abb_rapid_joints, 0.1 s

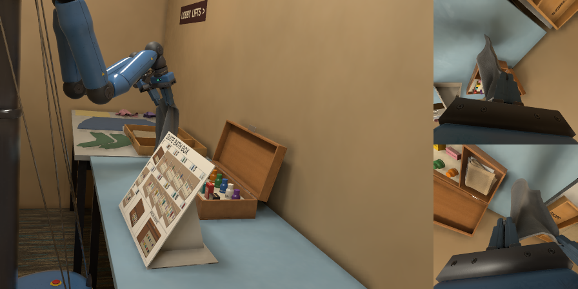R joints -38 20 107 -11 -105 -10, 510 68 1137, 40 8 -91, -64 74 -21, 7. L joints 19 2 121 30 -101 -80, 500 242 1110, 45 -37 -81, 88 35 33, 3. Torso joints 844. Base. Camera 65 -1679 1344, 36 91 -20, 93 -34 11
T_ROB_R: MoveAbsJ [-37.9,19.6,107.5,-10.7,-105.2,-9.9], vmax, fine, tool0;
T_ROB_R: g_MoveTo 6.8;
T_ROB_L: MoveAbsJ [18.7,2.3,121.1,30.0,-101.0,-80.4], vmax, fine, tool0;
T_ROB_L: g_MoveTo 3.0;
Set_torso [844.5];
Set_base [0.0,0.0,0.0];

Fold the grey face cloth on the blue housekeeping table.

T_ROB_R: MoveAbsJ [-39.1,18.0,109.3,-13.0,-105.5,-17.3], vmax, fine, tool0;
T_ROB_R: g_MoveTo 4.2;
T_ROB_L: MoveAbsJ [17.5,1.0,124.3,26.4,-101.8,-82.9], vmax, fine, tool0;
T_ROB_L: g_MoveTo 3.4;
Set_base [-0.1,-0.1,0.0];
